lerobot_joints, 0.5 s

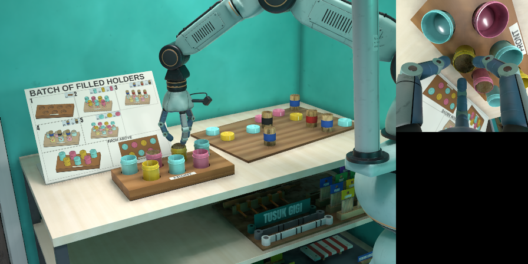R joints -41 52 68 -6 55 -71, 477 414 107, 2 0 -100, -42 91 -1, 42, tips 0 -30 147, 25 14 147, -25 14 147. Torso joints 302. Base. Camera -816 958 602, 86 -40 -33, -44 -90 -5
{"j1.pos": -40.6, "j2.pos": 52.3, "j3.pos": 67.9, "j4.pos": -6.0, "j5.pos": 54.7, "j6.pos": -70.8, "grip.pos": 30, "thumb_x.pos": 0.0, "thumb_y.pos": -30.3, "thumb_z.pos": 146.8, "index_x.pos": 24.8, "index_y.pos": 14.2, "index_z.pos": 147.0, "middle_x.pos": -24.5, "middle_y.pos": 14.0, "middle_z.pos": 146.7, "t1.pos": 302.1, "forward.pos": 0.0, "left.pos": 0.0, "turn_left.pos": 0.0}

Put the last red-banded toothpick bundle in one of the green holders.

{"j1.pos": -30.8, "j2.pos": 43.2, "j3.pos": 84.3, "j4.pos": -5.1, "j5.pos": 46.6, "j6.pos": -78.4, "grip.pos": 42, "thumb_x.pos": 0.0, "thumb_y.pos": -37.3, "thumb_z.pos": 146.7, "index_x.pos": 32.8, "index_y.pos": 18.6, "index_z.pos": 146.6, "middle_x.pos": -32.5, "middle_y.pos": 18.9, "middle_z.pos": 146.4, "t1.pos": 302.1, "forward.pos": -0.2, "left.pos": -0.1, "turn_left.pos": 0.0}
